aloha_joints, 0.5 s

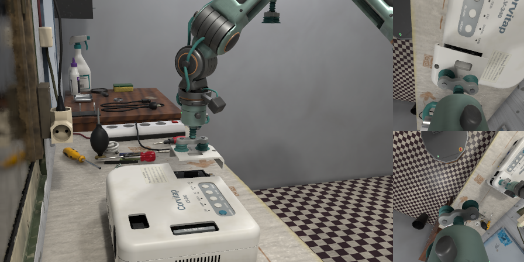R joints 152 -10 59 75 67 -70 -8, 455 50 1139, 0 0 -100, 0 100 0, 40. L joints 140 -4 -18 108 -19 -30 -46, 531 304 873, 5 -3 -100, 71 70 2, 0. Torso joints 562. Camera 128 1036 1154, 45 -85 -28, -88 -48 2
[2.442, -0.074, -0.311, 1.881, -0.335, -0.529, -0.805, 0.00, 2.657, -0.177, 1.024, 1.308, 1.166, -1.219, -0.142, 1.00, 0.562]

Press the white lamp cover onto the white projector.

[2.400, -0.067, -0.304, 1.879, -0.328, -0.481, -0.801, 0.00, 2.657, -0.178, 1.023, 1.307, 1.166, -1.220, -0.143, 1.00, 0.562]
